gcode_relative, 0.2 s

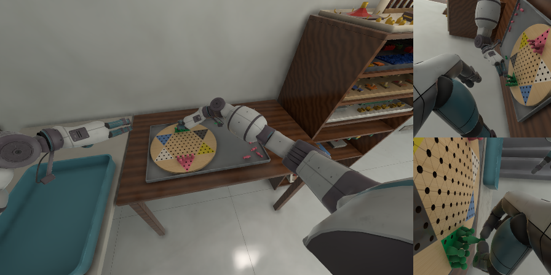R 871 -210 87, 78 32 -53, -34 94 6, 0, tips 25 42 133, 27 70 136, 9 56 78. L 730 112 266, 72 -24 -66, 12 97 -22, 119, tips 21 14 152, 30 -130 154, 6 -130 154. Base. Camera 186 -35 686, 62 -30 -72, -44 -90 0

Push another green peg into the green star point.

T1 G91 G1 X-0.3 Y-0.1 Z-14.6 A0.4 B0.3 C0.2 S0.3
